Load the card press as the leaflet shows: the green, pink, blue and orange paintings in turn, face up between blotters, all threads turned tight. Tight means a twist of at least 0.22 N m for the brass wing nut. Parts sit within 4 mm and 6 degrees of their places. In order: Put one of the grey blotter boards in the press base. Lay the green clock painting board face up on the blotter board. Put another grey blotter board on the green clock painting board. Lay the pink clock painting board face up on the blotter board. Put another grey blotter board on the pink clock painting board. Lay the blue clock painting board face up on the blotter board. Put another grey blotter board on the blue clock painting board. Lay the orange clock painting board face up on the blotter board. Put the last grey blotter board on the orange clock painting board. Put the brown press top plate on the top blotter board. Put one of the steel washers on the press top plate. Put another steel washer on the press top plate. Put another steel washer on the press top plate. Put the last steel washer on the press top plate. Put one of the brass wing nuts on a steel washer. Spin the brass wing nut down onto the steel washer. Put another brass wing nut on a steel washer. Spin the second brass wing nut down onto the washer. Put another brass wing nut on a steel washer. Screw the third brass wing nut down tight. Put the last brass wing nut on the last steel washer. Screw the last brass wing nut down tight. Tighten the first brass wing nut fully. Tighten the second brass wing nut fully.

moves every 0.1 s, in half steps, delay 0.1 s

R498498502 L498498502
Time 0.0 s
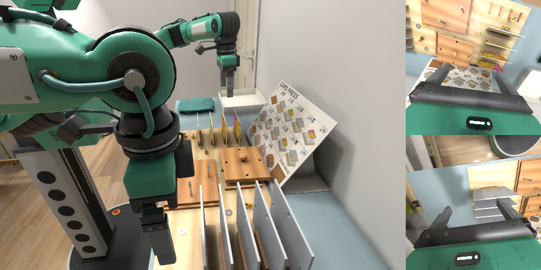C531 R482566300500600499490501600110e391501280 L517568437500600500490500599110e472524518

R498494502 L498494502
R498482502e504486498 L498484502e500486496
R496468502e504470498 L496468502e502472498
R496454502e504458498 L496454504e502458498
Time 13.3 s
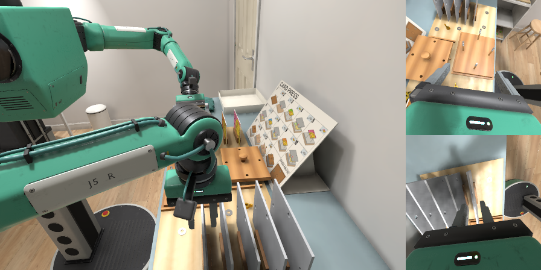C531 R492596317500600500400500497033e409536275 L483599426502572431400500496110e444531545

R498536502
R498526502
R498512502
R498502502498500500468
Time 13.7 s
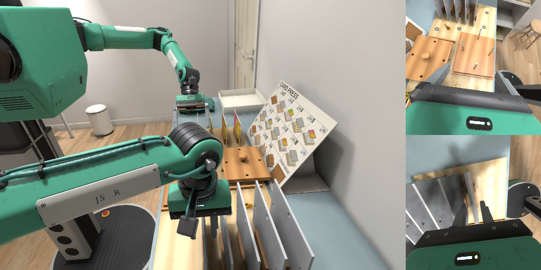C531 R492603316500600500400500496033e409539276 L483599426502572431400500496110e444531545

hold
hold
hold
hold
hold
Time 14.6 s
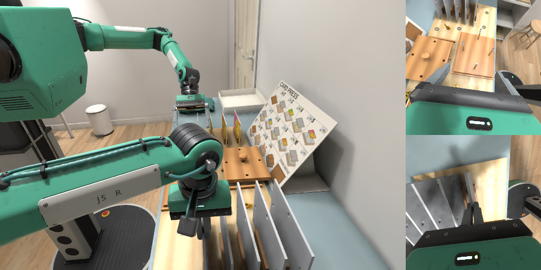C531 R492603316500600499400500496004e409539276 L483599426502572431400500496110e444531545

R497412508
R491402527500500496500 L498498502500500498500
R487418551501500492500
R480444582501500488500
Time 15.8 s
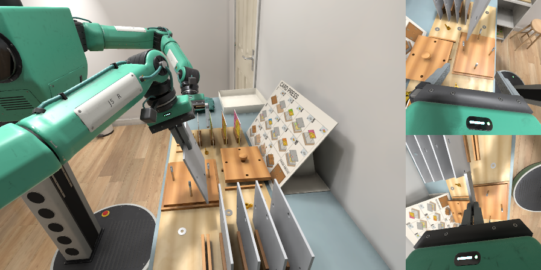C531 R484579365533594500406533497004e423541284 L483599426503572431400500496110e444531545

R546524545503498446500
R549532537504500442500
R541538536504500442500
R509546533502498442500
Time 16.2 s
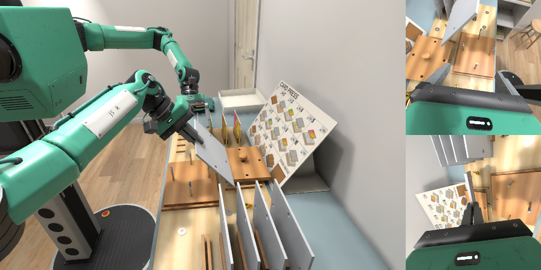C531 R493584375566575502425566497004e424551289 L483599426503572431400501496110e444530545

R469552527502498442500
R426556521502500442500
R398558516501500444500e427576505
R392560514501500448500e429570511
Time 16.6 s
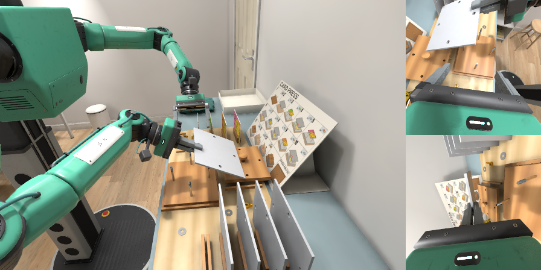C531 R489595382591542503458591498004e414566291 L483599426503572431400500496110e444530545

R402560513503500452500e438564518
R422554513502500460500
R445544511501500470500
R469530507500500484500
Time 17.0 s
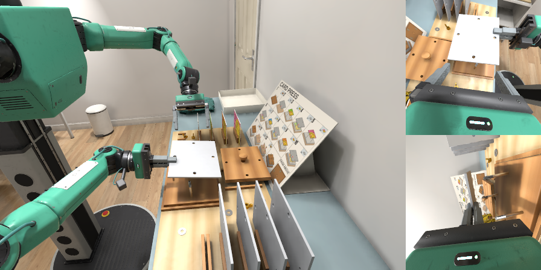C531 R469607385600509504491600500004e401579294 L483599426503572431400501496110e444531545

R485520505499500492500
R494510503
hold
R498500500
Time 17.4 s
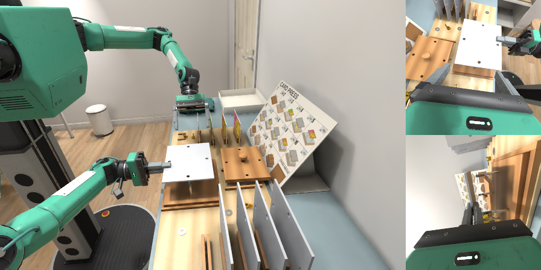C531 R465612386600500504500600500004e399583297 L483599426503572431400500496110e444531545

hold
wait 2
R498498500500500498500
L498498502500500500460
L501498512498500500460
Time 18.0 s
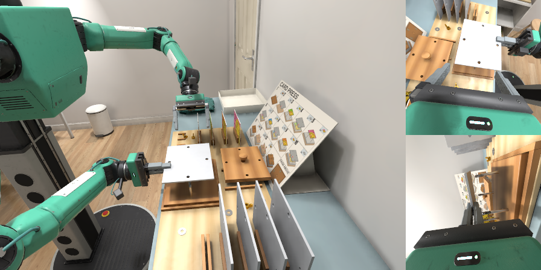C531 R465612386600500504500600499004e399584297 L483599426503572431400500496110e444531545

R500500500 L506496525496500500460
R500504500 L515494550492500499460
R502506500 L525490573488500499464
R500508500 L533492596486500501500
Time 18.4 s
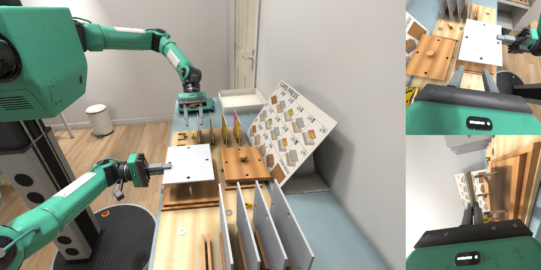C531 R466614386600500504500600500004e399584297 L486598436503568427400500496030e438535552

R500508500500502498500 L538490606482500500500
R500510500 L540488612482500498500
R500508500 L540488612482500498500
R498508500 L538494610482500498500
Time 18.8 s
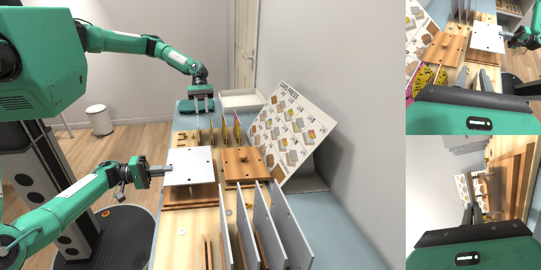C531 R466615386600499503501600500004e398585298 L494596456503560420400500496030e427540561

R498506500 L532506606484500498500e466522519
R498504500 L525526599488500499500e475520512
R498502500 L516544588492500499500
R498502500 L505554571
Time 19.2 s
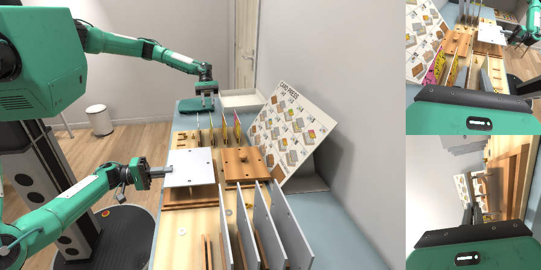C531 R466617386600499503501600500004e398585298 L500599478503551414400501496030e419545566

L499550552
L497536530
L497518514
L500504504
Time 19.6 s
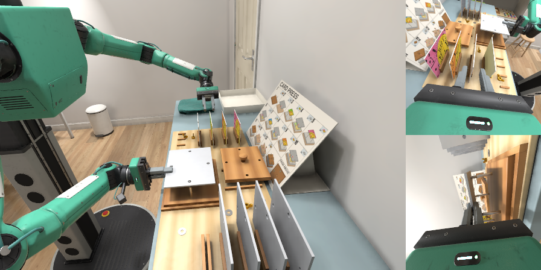C531 R466617386600499503501600500004e398585298 L500609488503550414400501496030e416550566

L498500502
hold
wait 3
R498498498 L498498498
R498500496 L500498496
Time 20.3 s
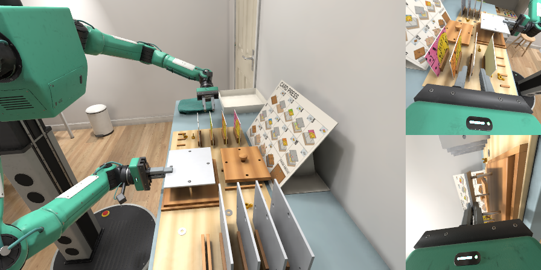C531 R466617386600499503501600500004e398585298 L500609489503551414400501496030e416550566

hold
hold
hold
R498502500 L497500494
R498506500 L497504486
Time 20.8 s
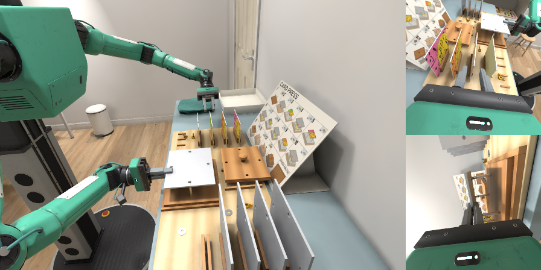C531 R466617385600499503501600500004e398585298 L501609488504551414400501496030e416550566

R498514500 L501512472
R498524498 L501516464
R498530498500500504500e505504507 L502516462
R498530500499500508500 L501512470
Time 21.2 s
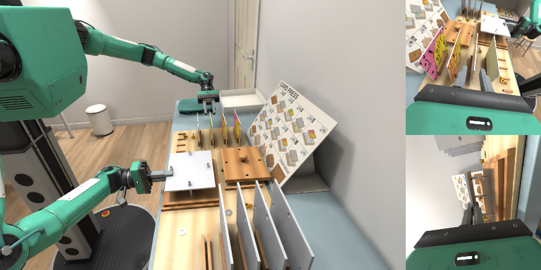C531 R466622385600500503500600500004e398586299 L501612482503551414400500496030e418552564

R500526500499500510500 L500506480502500500500
R498522500501500510500 L497502490502500500470
R498514500501500508500
R498508498
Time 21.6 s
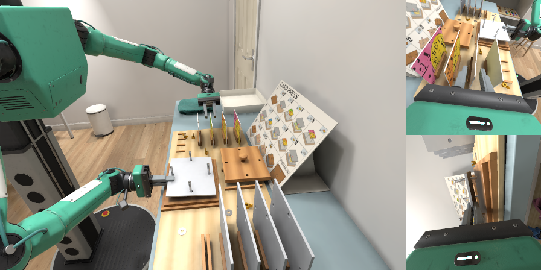C531 R466627385600507503493600500004e398587300 L501614479503551414400500496020e420553562

R498502498500500502500
R498500500500500500510
R498498500500500500509
hold
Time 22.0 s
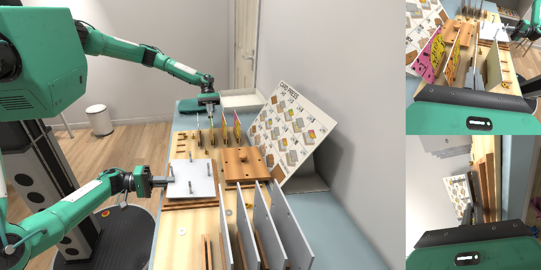C531 R466628385600508503492600499013e398587300 L501614479503551414400500496001e420553562

hold
L498490500
L500452500
R496498500 L500412496
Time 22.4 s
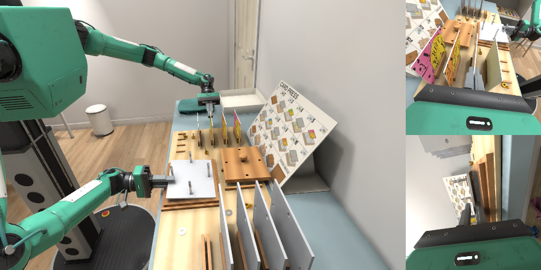C531 R466628385600509503491600499013e398587300 L501612479503551414400500496001e420553562

R486498499 L500396480e506450517
R476498498 L500400458500500500500
R464498497 L500412432500500504500
R458492496 L502426414499500510500
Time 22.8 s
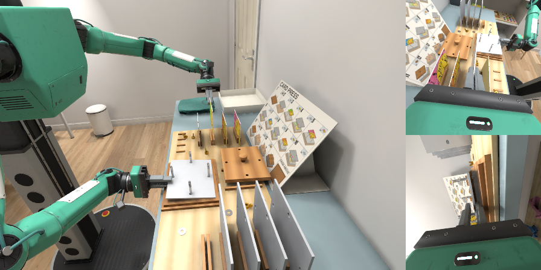C531 R463628385600509503491600499013e397587299 L502592473503552414400500496001e421544565

R462480496 L503442408498500524500
R472462497500500500517e497488488 L505458408496500538500
R486438499500500498500e506482484 L504474414497500552500
R498420502e510478483 L504486418496500560500
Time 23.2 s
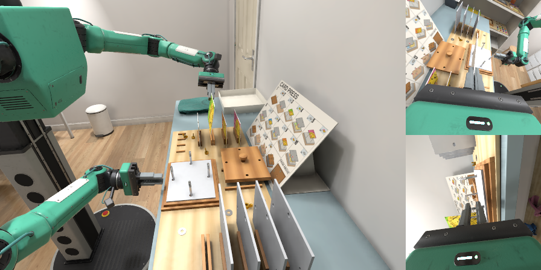C531 R456622385600509503491600499013e394586297 L503582454493550414402479496001e431540558

R506410503501500494500e511480485 L501496422498500564500
R512406503501500492500e515480487 L499502422498500566500
R516408504501500490500e519482490 L495508421498498566500
R518414506501500490500 L489512421496498564500
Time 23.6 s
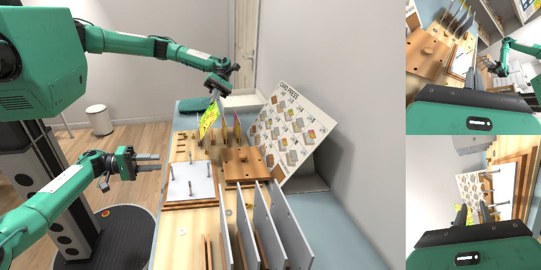C531 R458601385600504504496600500030e397581293 L504582435469537413427431497001e446543536

R516432506499500492500 L483518422496498564500
R510450505499500494500 L479522424498500566500
R504472502501498494500 L475524423498500566500
R500488500 L471524425496500562500e510544421
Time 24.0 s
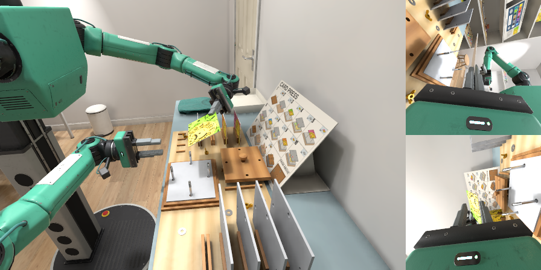C531 R461591386600500504500600500030e399579293 L501586421457520412462408498001e450549523

R498496500 L470522437497498552500
L474516453498498540500
L480510474498500524500
L489504487499500512500
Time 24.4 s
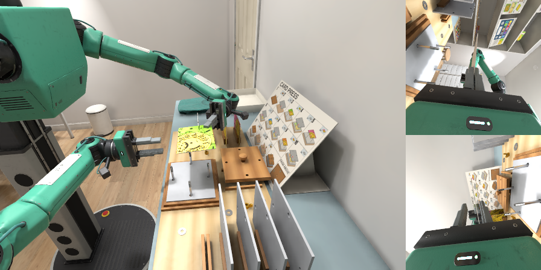C531 R461590386600499504501600500030e399579293 L495590408453502412497400499001e451557511

hold
hold
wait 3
R498498504 L498498504
hold
